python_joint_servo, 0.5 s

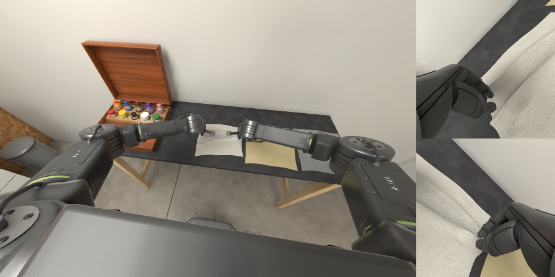R joints 67 29 -98 89 -149 60 -98, 569 -93 882, -1 0 -100, 100 -2 -1, 4, tips 13 32 104, 17 48 105, 3 49 105, -11 48 102, -23 50 91. L joints 58 32 -85 91 26 -62 71, 566 102 882, 0 0 -100, -100 3 0, 8, tips 13 -30 105, 18 -49 106, 3 -52 105, -11 -52 102, -23 -58 92. Torso joints 817. Base. Head 8 55. Camera 126 10 1476, 56 8 -82, 14 -99 0
right.servo_j([1.178, 0.515, -1.716, 1.553, -2.602, 1.055, -1.709])
right.gripper.move(0.004)
right.move_thumb(0.013, 0.032, 0.104)
right.move_index(0.017, 0.048, 0.105)
right.move_middle(0.003, 0.049, 0.105)
right.move_ring(-0.011, 0.048, 0.102)
right.move_little(-0.023, 0.050, 0.091)
left.servo_j([1.005, 0.564, -1.480, 1.588, 0.461, -1.084, 1.246])
left.gripper.move(0.008)
left.move_thumb(0.013, -0.030, 0.105)
left.move_index(0.018, -0.049, 0.106)
left.move_middle(0.003, -0.052, 0.105)
left.move_ring(-0.011, -0.052, 0.102)
left.move_little(-0.023, -0.058, 0.092)
torso.move(0.817)
base.move(0.000, 0.000, 0.000)
head.move(0.141, 0.961)

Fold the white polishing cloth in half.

right.servo_j([1.160, 0.495, -1.719, 1.501, -2.606, 1.023, -1.716])
right.move_index(0.018, 0.048, 0.105)
right.move_middle(0.003, 0.048, 0.105)
left.servo_j([0.992, 0.544, -1.485, 1.538, 0.455, -1.053, 1.240])
left.gripper.move(0.000)
left.move_thumb(0.014, -0.043, 0.100)
left.move_index(0.017, -0.040, 0.103)
left.move_middle(0.003, -0.046, 0.103)
left.move_ring(-0.011, -0.045, 0.102)
left.move_little(-0.024, -0.047, 0.092)
torso.move(0.770)
